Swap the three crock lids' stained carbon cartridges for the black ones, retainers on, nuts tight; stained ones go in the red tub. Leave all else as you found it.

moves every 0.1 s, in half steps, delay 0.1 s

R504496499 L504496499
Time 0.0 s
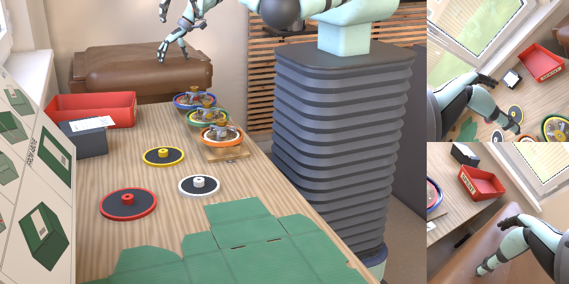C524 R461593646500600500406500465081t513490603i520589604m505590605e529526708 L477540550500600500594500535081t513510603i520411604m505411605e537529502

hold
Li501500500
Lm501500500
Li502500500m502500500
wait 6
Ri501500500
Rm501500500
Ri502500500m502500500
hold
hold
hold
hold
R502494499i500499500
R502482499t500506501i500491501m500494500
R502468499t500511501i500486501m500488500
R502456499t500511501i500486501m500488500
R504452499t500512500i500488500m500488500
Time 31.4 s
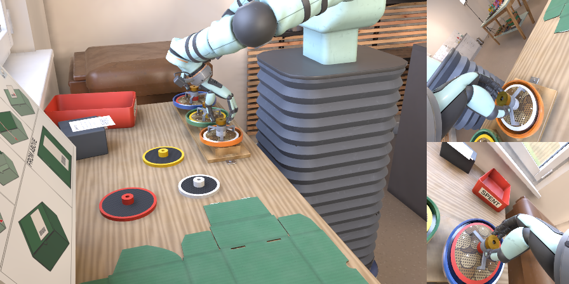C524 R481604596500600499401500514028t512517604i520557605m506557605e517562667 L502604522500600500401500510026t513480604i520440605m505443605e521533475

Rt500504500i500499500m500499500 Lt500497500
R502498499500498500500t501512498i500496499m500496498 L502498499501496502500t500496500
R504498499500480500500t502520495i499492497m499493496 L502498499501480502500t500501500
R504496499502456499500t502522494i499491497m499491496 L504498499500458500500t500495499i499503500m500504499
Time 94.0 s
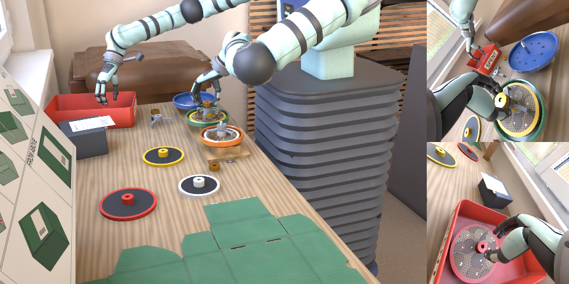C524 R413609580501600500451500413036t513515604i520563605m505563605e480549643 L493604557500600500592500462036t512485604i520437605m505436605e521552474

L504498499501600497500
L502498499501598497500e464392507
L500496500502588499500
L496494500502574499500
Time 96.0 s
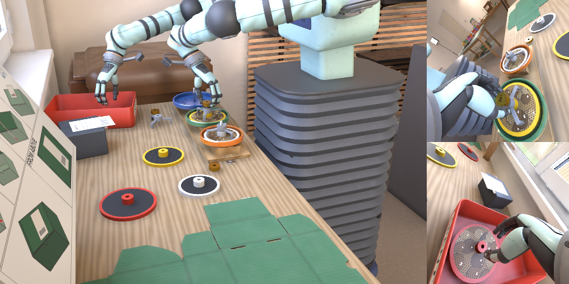C524 R413609580501600500451500413036t513515604i520563605m505563605e480548643 L492604557501600501422500562028t512481604i520441605m505441605e507536513

L504498499500504500500t500499500i500501500m500501500
L502498499t501490498i499504499m500504498
Lt502482495i499507498m500507497
Lt502479493i499510497m499509496
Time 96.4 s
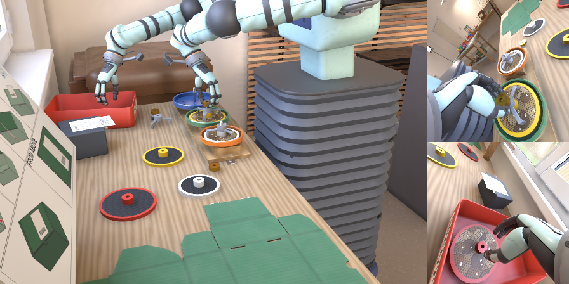C524 R413609580501600500451500413036t513515604i520563605m505563605e480548643 L493604557500600500426500567024t513480604i520443605m505443605e507536514

Lt502480494
Lt502480493i499511497m499511496
Lt502480494
L503496497
hold
L503496497
hold
Lt503481494i498508498m501508497
Lt503485496i498507498m501506498
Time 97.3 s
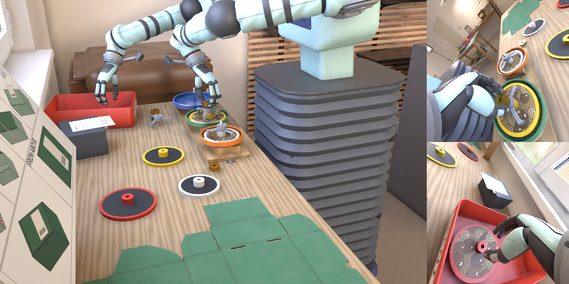C524 R413609580501600500451500413036t513515604i520563605m505563605e480548643 L492604557500600500426500567022t512479604i521444605m504444605e507536514

L504496499500490500500
L504496499500470500500m500507498
L501498497500444500500
L501498497500418500500e498500467
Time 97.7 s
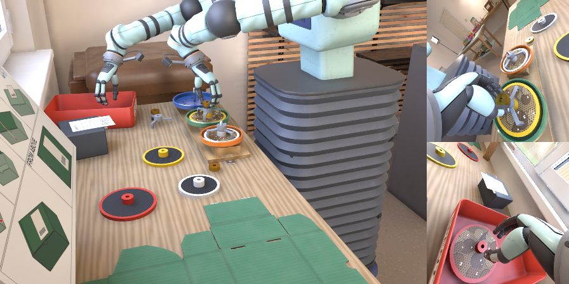C524 R413609580501600500451500413036t513515604i520563605m505563605e480548643 L493604557500600500416500554023t512479604i520443605m506444605e507536513

L503496497500402500500t502483495i499508498m499508497
L503496497500396500500t503481495i499509498m499509497
L503498497500396500500t503479493i499510497m499510496
L503496497500396500500e515506415
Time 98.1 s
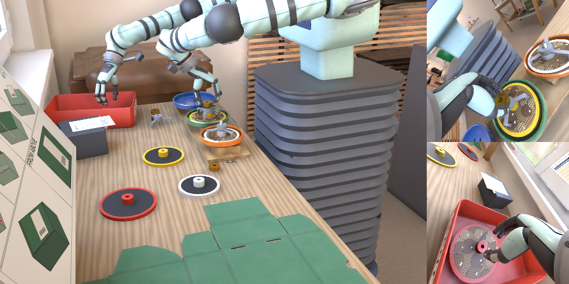C524 R413609580501600500451500413036t513515604i520563605m505563605e480549644 L493604557500600500402500482023t512479604i520443605m505444605e507537501

L504496499500396500500i498511497
L504498499501396502500
L503496497503398501500e526488422
L501496497503398501500
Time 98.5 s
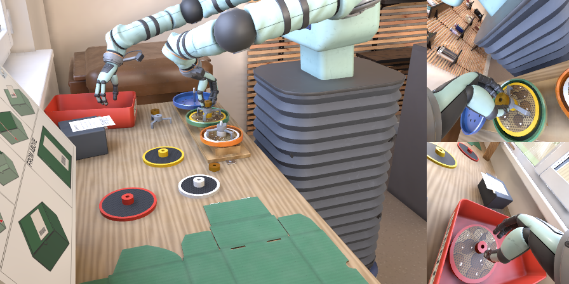C524 R413609580501600500451500413036t513515604i520563605m505563605e480548644 L493604557500600499436499423022t512478604i520443605m505444605e512537482

L501498497500404500500
L502498499500418500500e496434484
L504498499503430501500e493444498
L508498499502430499500e514518475
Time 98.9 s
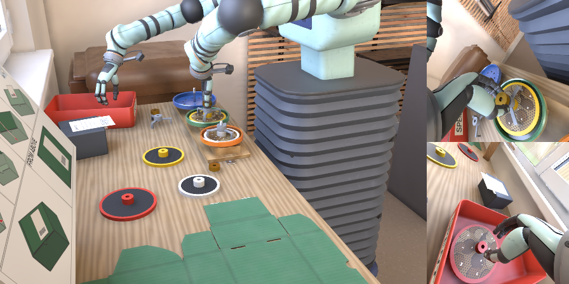C524 R413609580501600500451500413036t513515604i520563605m505563605e480548643 L492604557500600499503499400022t513478604i520443605m505444605e514527473

L508498499499418498500e535588463
L504498499500404500500e537606480
L502496499501396502500
L504496499499394503500
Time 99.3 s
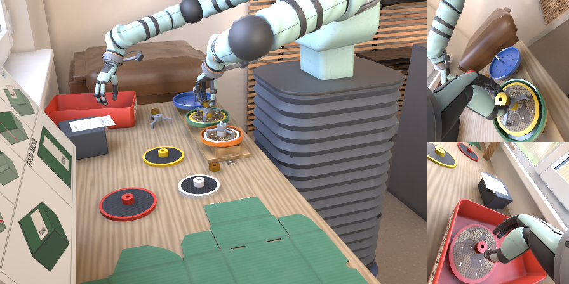C524 R413609580501600500451500413036t513515604i520563605m505563605e480548643 L493604556501600500568499427022t512478604i520443605m505444605e519538468

L502498499499396503500
L503498501499402503500
L502496499499422503500e499548560
L502496499498448501500
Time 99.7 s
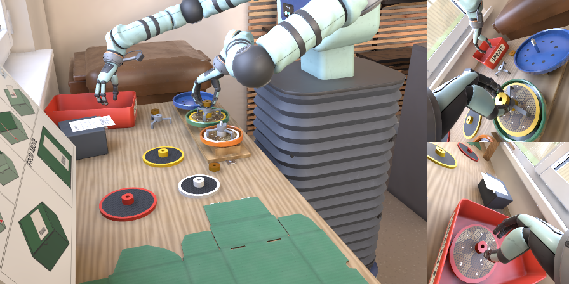C524 R413609580501600500451500413036t513515604i520563605m505563605e480548643 L493604557500600501600500494022t513478604i520443605m504444605e521556478

L504494499498474501500
L504492499
L502490499t500484495i499510497m501507497
L502488499t500486497i499508498m501506498
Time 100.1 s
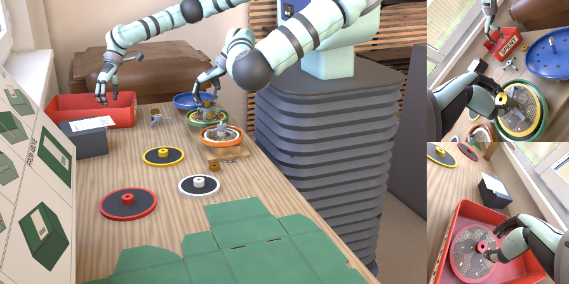C524 R413609580501600500451500413036t513515604i520563605m505563605e480548643 L492603556500600500599500511022t513478604i520443605m504444605e521560484

hold
hold
L504482499500504500500t501485496
L503468497500510500500
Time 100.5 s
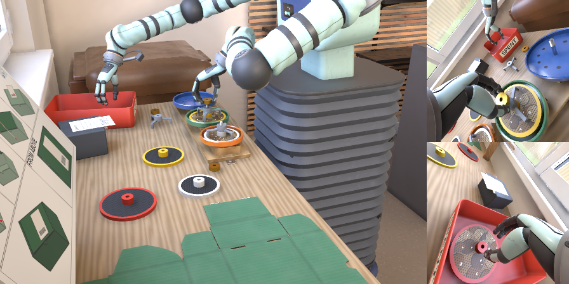C524 R413609580501600500451500413036t513515604i520563605m505563605e480548643 L492602557500600500599500511023t513479605i520443605m506444605e521559484

L497464493500520500500
L492468484499530498500t501484496i498509498
L479482465500534500500t501483495m500507498
L465498447500534500500t502480494i498510497m500508497
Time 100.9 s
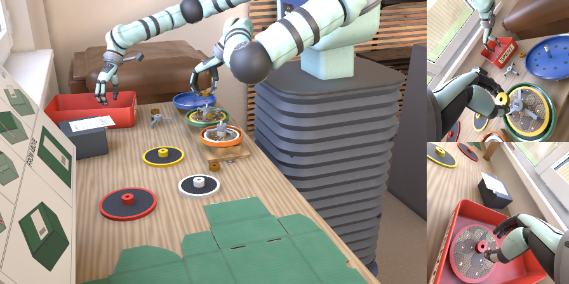C524 R413609580501600500451500413036t513515604i520563605m505563605e480548643 L491595554500600500600500493023t513479604i520443605m506444605e520554479

L456516433500534500500t502479493i499511496m499509496
L449530427501534502500
L453544430501534502500m499509497
L457554435500534500500i498511497
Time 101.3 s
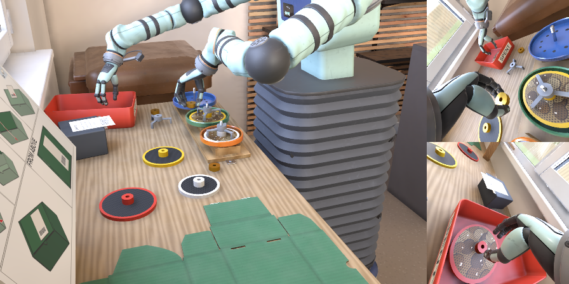C524 R413609580501600500451500413036t513515604i520563605m505563605e480548643 L480600539500600500594500467022t512478604i520443605m505444605e527549463

L467562451502534499500
L477566468502534499500
L490560485500534500500e493498505
L499550496501532502500e487496511
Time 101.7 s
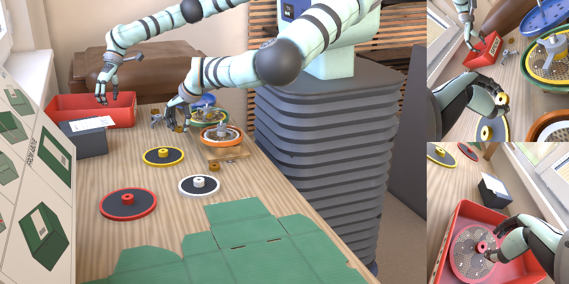C524 R413609580501600500451500413036t513515604i520563605m505563605e480548643 L473615530501600500583499444022t513478604i520443605m505444605e531548458

L503536501501522502500
L504524500500512500500t501485496i499509498m500508498
L504512500t500495499i500503499m500503499
L503502501t500501500i500499500m500499500
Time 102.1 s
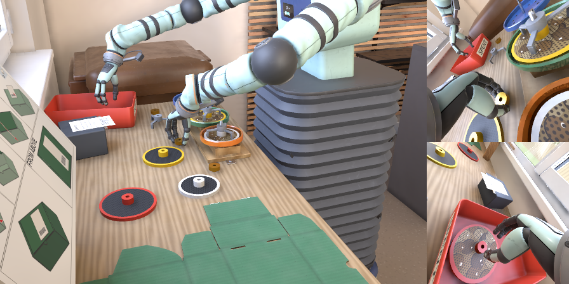C524 R413609580501600500451500413036t513515604i520563605m505563605e480548643 L473623529500600500573500432023t512478604i520442605m505443606e530548459

L503498501t500501500
Lt500501500i500498500m500498500
Lt500502500i500497500m500497500
Lt500504500i500495500m500495500
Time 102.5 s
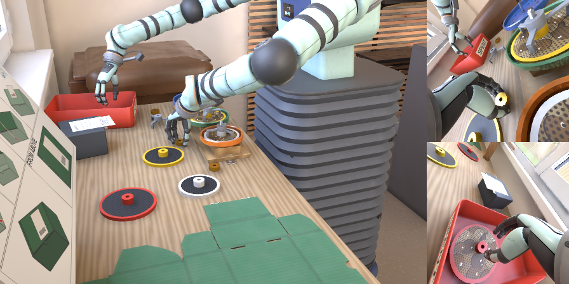C524 R413609580501600500451500413036t513515604i520563605m505563605e480548643 L473623530500600500573500432027t512481604i520441605m505441606e530549460

Li500497500
Li500499500
L503498501
hold
L503496501
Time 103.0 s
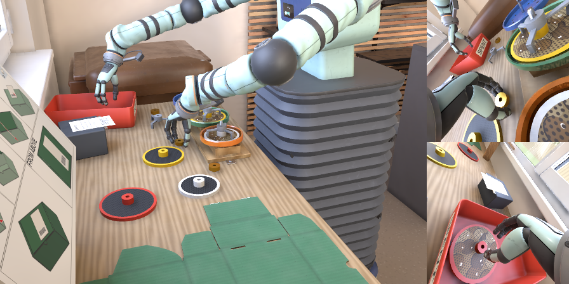C524 R413609580501600500451500413036t513515604i520563605m505563605e480548643 L473623530500600500573500432034t512484604i520437605m505437606e530549460

L503496501m501500500
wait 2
R510482498t500499500i500501500m500501500 L503484501501504502500t501502500i500498500m500499500
R521468494501498502500 L503470501501512502500
R543462488501494502500 L502458499500522500500
R562462483500492500500 L504450499499530498500
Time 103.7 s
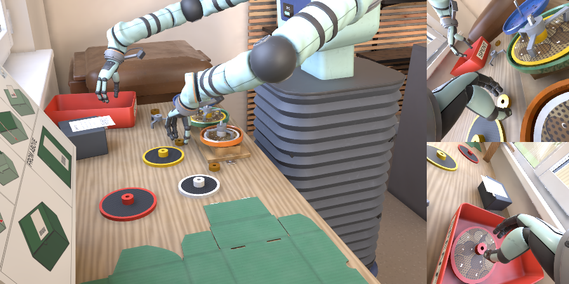C524 R415606580500600500452500413037t513515604i520564605m505564605e480547646 L473620530500600501570501429036t513485604i520436605m506436606e529546459

R579464477499490498500 L510440498500534500500
R590466473499490498500 L519432495500534500500
R596470471499490498500 L536430489500534500500
R598474472499490498500 L556434483500534500500
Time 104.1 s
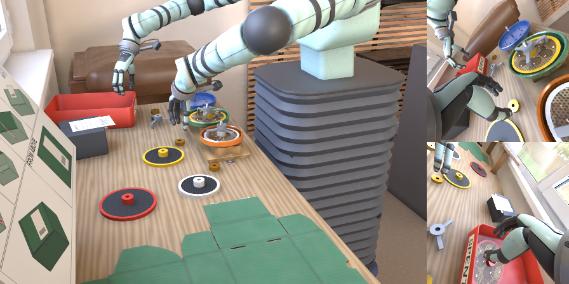C524 R431598575500600500458500409037t513514604i520564605m505564605e482542655 L475608529500600500551500414038t513486604i520436605m506436606e526531457

R600478471500490500500 L570444480499534498500
R600482469500490500500 L575458478499536498500
R598484470501490497500 L576472480499536498500
R598486470501490497500 L572486482499534498500
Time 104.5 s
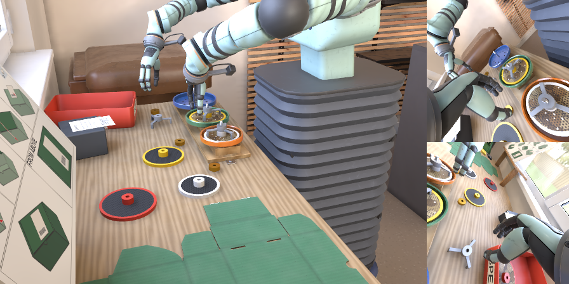C524 R452594569499600500464500407037t513514604i520564605m505564605e485541659 L488596525499600500527500404038t513486604i520436605m505436606e533523449

R600490471499490498500 L560500484501534497500
R598494472499490498500 L546512487501536497500
R594498471499490498500 L528524494500536500500
R588504473500490500500 L512534498500534500500
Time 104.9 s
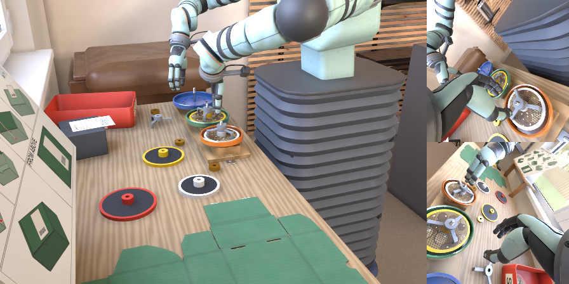C524 R474592562500600500471500404037t513514604i520564605m505564605e485543658 L501596522500600500500500400038t513486604i520436605m505436606e539525444

R573512479500490500500 L504540500499534498500
R558518485499490498500 L502538499500532500500t500497500i500503500m500504500
R535518491 L502530499500522500500t500495500i500505500m500506500
R518516496500496500500 L503520501498512501500t500495500i500505500
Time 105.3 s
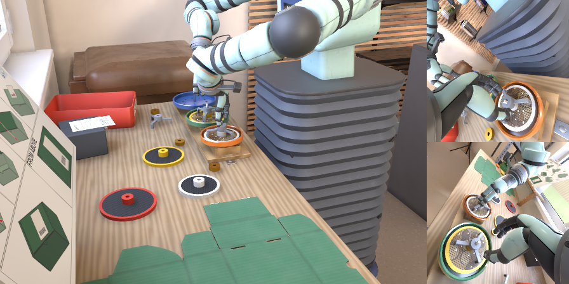C524 R490595557500600500478500402037t513514604i520564605m505564605e485550653 L503605521500600501474501403037t513486604i520436605m505437606e536533448

R508510499 L501508502t500495500i500505500m500506500
Lt500496500i500505500m500506500
Lt499496500i500505500m500506500
Lt499496500i500505500m500506500
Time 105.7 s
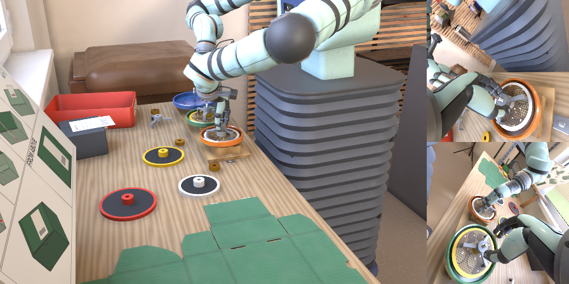C524 R493598557500600500480500402037t513514604i520564605m505564605e485552652 L502608521500600500469500405026t513481604i520442605m505443606e535535449

Lt500501500i500505500m500501499
Lt500495499i499502499m500503498
Lt501486496i499505498m499507497
Lt502478493i498508497m499510496
